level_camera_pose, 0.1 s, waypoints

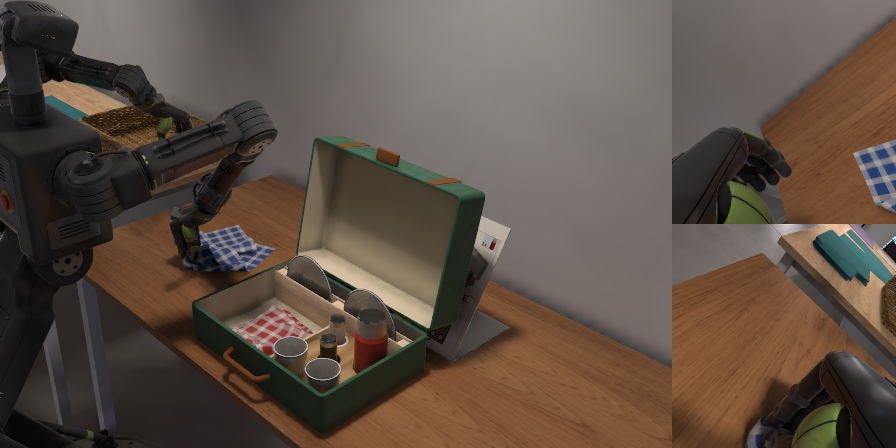R -361 980 1727, 0 100 0, -77 0 64, 0, tips 16 34 124, 21 48 125, 3 47 125, -12 47 122, -28 49 109. L -401 777 1924, 0 100 2, -74 1 -68, 50, tips 15 -14 124, 21 -79 125, 4 -80 125, -13 -80 122, -28 -82 109. Base. Camera 1021, 0 46 89, 100 -1 0
R410745682500600500423500564000t500500500i500500500m500500500r500500500l500500500 L400694731500600502426501432050t500500500i500500500m500500500r500500500l500500500 B500500500

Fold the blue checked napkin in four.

R410745682500600500423500564027t499488500i500523502m500523501r498529502l498525501 L400694731501600503427502432050t500501501i499499500l501500500
